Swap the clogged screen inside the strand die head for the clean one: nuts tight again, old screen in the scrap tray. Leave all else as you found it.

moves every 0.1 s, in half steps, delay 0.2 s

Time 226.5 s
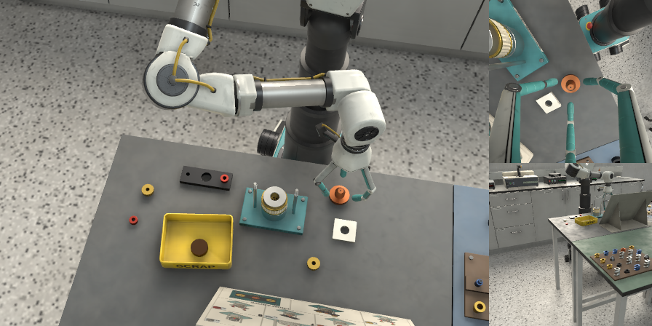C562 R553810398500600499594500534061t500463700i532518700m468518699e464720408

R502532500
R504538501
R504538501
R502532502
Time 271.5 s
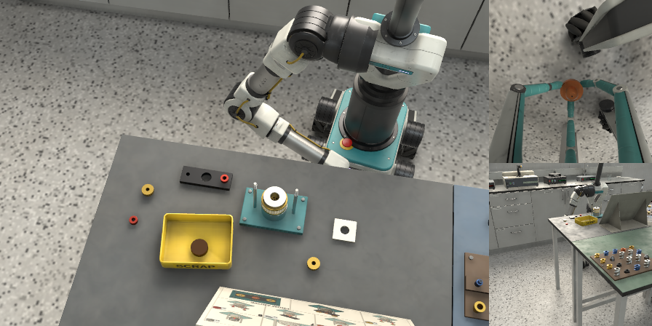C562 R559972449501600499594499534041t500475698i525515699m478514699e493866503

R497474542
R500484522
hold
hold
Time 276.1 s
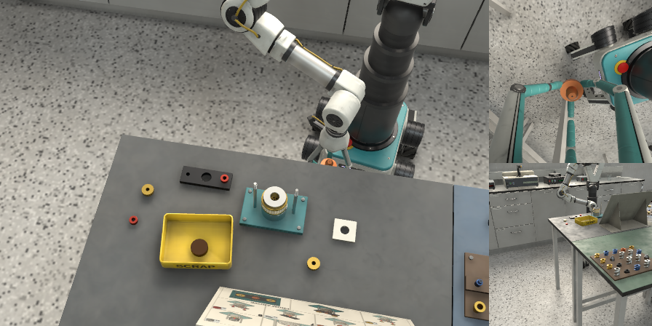C562 R558888457500600499594500534041t500475698i525515699m478514699e496784517

R504440503e500442502
R502442502e500442502
R502442500e502442502
R502442500e502442502
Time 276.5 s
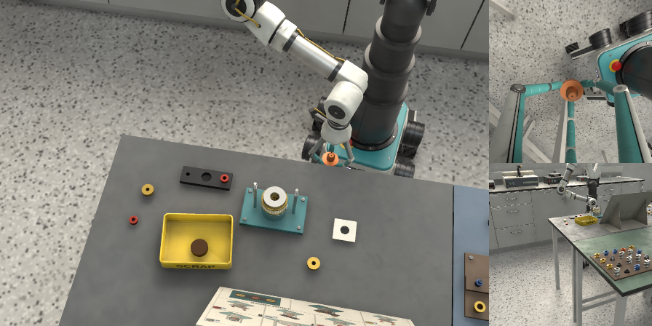C562 R558879457500600499594500534041t500475698i525515699m478514699e497775517

R502446500e502442502
R502452502e504444503
R502458502e504452503
R502466502e502462502
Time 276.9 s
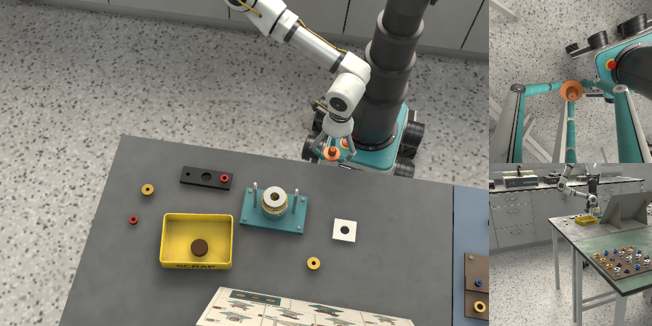C562 R558871457500600499594500534041t500475698i525515699m478514699e497766517

R502476500e500476502
Re500486502
hold
hold
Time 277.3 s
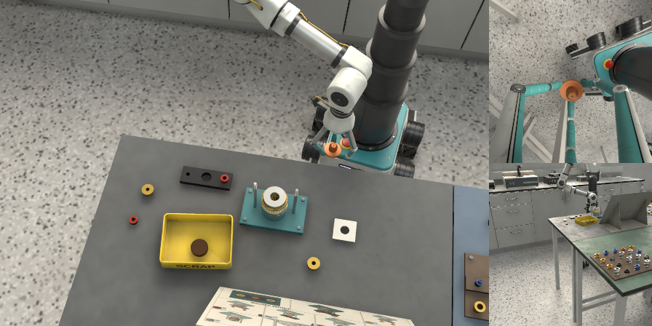C562 R558867457500600499594500534041t500475698i525515699m478514699e498761517

hold
hold
R506476501
R510456500t501524493m541481482
R519428497
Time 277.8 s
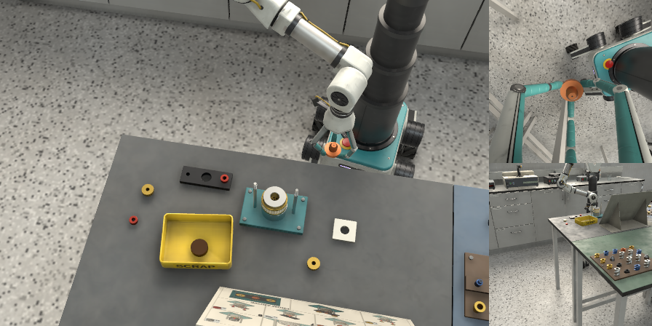C562 R558867457500600499594500534041t500475698i525515699m478514699e498761518

R529410495
R540394491
R547386486502500500500
R554380479
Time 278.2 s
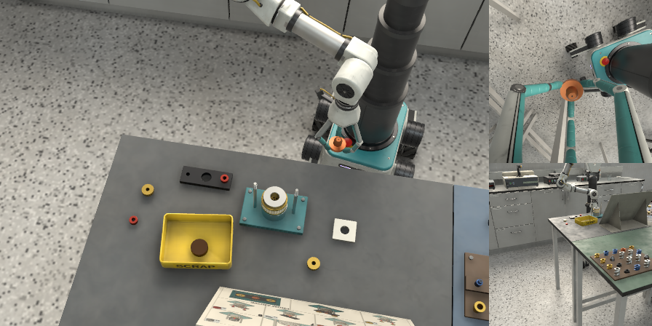C562 R562855456501600499594500534041t500475698i525515699m478514699e497760517

R557380475
R556380471
R553380466
R547380462
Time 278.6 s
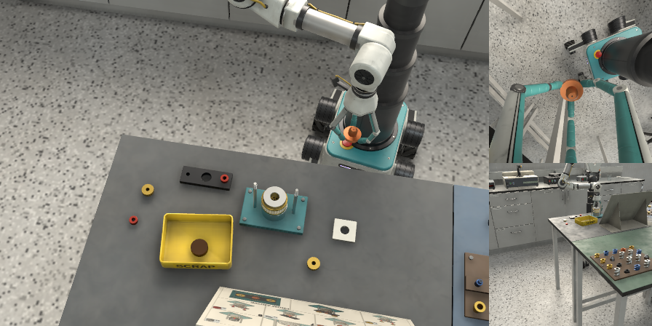C562 R570836453501600499594500534041t500475698i525515699m478514699e500761511

R540378458
R529378452e518490418
R517378448e492464395
R504380444e464432378
